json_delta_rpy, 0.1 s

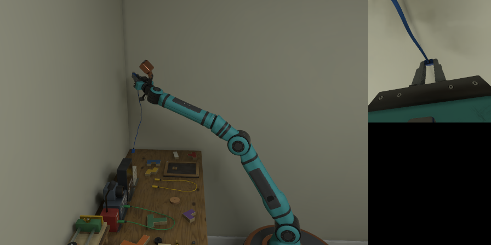R 982 -390 1456, 61 -70 38, 75 66 0, 20. Camera 694 1312 1731, -1 -95 -32, -100 1 2

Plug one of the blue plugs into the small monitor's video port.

{"arm": {"position": {"x": -10.3, "y": 15.4, "z": 4.2}, "rotation": {"roll": -0.4, "pitch": -0.3, "yaw": -0.6}, "grip": 0.00}}
